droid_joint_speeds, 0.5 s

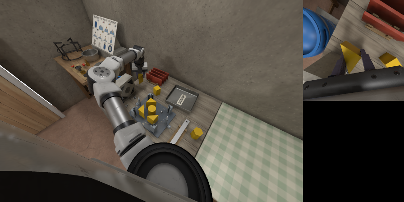R joints -59 101 108 65 78 70 -28, 848 320 909, 17 8 -98, 40 -91 0, 37. Torso joints 647. Base. Camera 241 24 1431, 59 20 -79, 32 -95 0

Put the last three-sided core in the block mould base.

[-0.38, 0.28, -0.19, 1.07, 0.07, -0.03, -0.70, 1.00, -0.001, 0.000, 0.000, 0.000]
